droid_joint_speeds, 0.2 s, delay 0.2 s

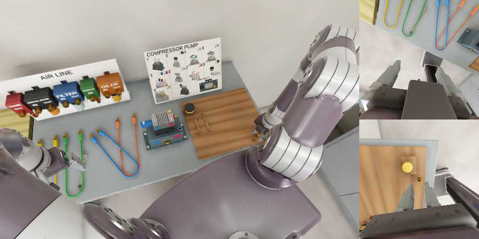R joints 61 46 42 103 -3 -10 -145, 189 -414 76, 0 1 -100, -100 6 0, 29. L joints 24 10 24 114 0 32 -24, 352 315 322, 0 0 -100, 0 -100 0, 94. Torso joints 867. Base. Camera 63 97 906, 41 -25 -88, -52 -85 0

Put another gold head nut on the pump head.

[0.00, 0.09, 0.01, -0.07, 0.00, -0.02, -0.01, 0.69, 0.00, 0.00, 0.00, 0.00, 0.00, 0.00, 0.00, 0.00, -0.001, 0.000, 0.000, 0.00]
